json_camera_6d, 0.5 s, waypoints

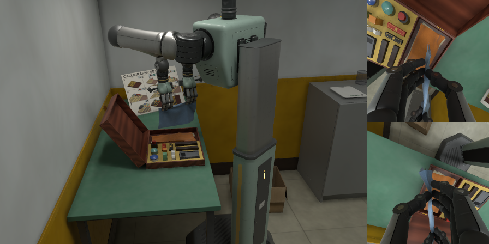R 31 -125 1786, 4 91 42, 49 35 -80, 0, tips 0 -1 141, 23 15 147, 0 14 148, -23 15 147. L -102 -87 1721, 5 91 42, -48 -34 81, 0, tips 0 3 143, 23 -14 147, 0 -11 150, -23 -14 147. Base. Camera 858, -4 -90 -42
{"right": {"position": [0.031, -0.125, 1.786], "rotation": [0.873, -0.235, 0.427, 0.486, 0.354, -0.799], "gripper": 0.000, "thumb": [0.000, -0.001, 0.141], "index": [0.023, 0.015, 0.147], "middle": [0.000, 0.014, 0.148], "ring": [-0.023, 0.015, 0.147]}, "left": {"position": [-0.102, -0.087, 1.721], "rotation": [-0.876, 0.239, -0.419, -0.480, -0.345, 0.807], "gripper": 0.000, "thumb": [0.000, 0.003, 0.143], "index": [0.023, -0.014, 0.147], "middle": [0.000, -0.011, 0.150], "ring": [-0.023, -0.014, 0.147]}, "base": [0.000, 0.000, 0.000]}

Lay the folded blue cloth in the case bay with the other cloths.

{"right": {"position": [-0.001, -0.091, 1.847], "rotation": [0.997, -0.067, 0.050, 0.074, 0.420, -0.905], "gripper": 0.000, "thumb": [0.000, 0.010, 0.134], "index": [0.023, 0.015, 0.147], "middle": [0.000, -0.003, 0.142], "ring": [-0.023, 0.015, 0.147]}, "left": {"position": [-0.153, -0.079, 1.840], "rotation": [-0.996, 0.069, -0.047, -0.072, -0.418, 0.905], "gripper": 0.000, "thumb": [0.000, -0.014, 0.133], "index": [0.023, -0.015, 0.147], "middle": [0.000, 0.009, 0.141], "ring": [-0.023, -0.015, 0.147]}, "base": [0.000, 0.000, 0.000]}
